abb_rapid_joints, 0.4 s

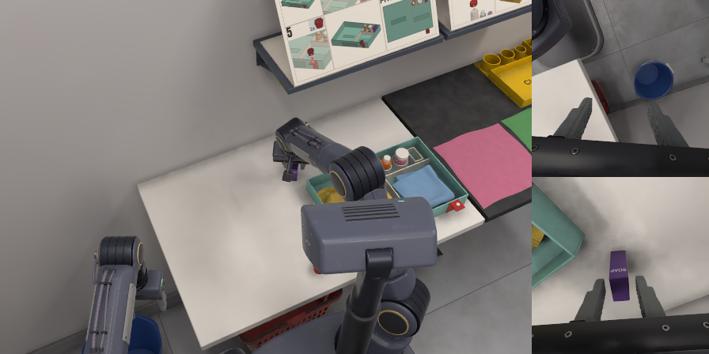R joints -34 43 -38 84 -10 46 42, 589 -202 55, 28 -18 -94, 53 85 0, 38. L joints -72 -29 -51 111 -40 96 0, 293 319 172, 0 0 -100, 43 90 0, 70. Torso joints 405. Base. Camera -293 269 1274, 57 -24 -79, -42 -91 -2
T_ROB_R: MoveAbsJ [-34.0,42.5,-38.3,84.0,-9.6,46.0,42.0], vmax, fine, tool0;
T_ROB_R: g_MoveTo 38.0;
T_ROB_L: MoveAbsJ [-72.0,-29.0,-50.9,111.5,-40.3,96.4,-0.3], vmax, fine, tool0;
T_ROB_L: g_MoveTo 70.1;
Set_torso [405.0];
Set_base [0.0,0.0,0.0];

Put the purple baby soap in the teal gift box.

T_ROB_R: MoveAbsJ [-32.9,43.7,-37.9,83.8,-9.3,44.7,41.6], vmax, fine, tool0;
T_ROB_R: g_MoveTo 0.0;
Set_base [0.0,0.1,0.0];
